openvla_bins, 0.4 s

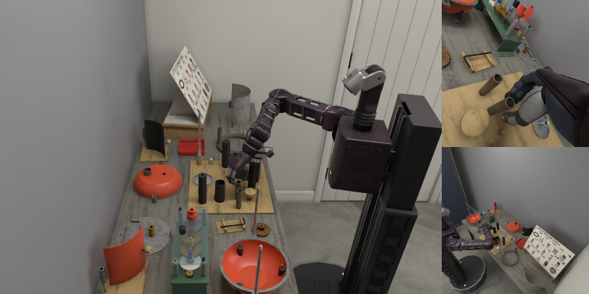R 68 129 1477, -3 85 53, -85 26 -46, 36, tips 13 15 105, 20 64 105, 5 63 105, -8 33 55, -18 33 50. Base. Camera 983, 3 -85 -52

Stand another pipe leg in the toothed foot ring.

128 139 134 128 128 128 114 128 128 128 128 128 128 128 128 128 128 128 128 128 128 128 128 128 128
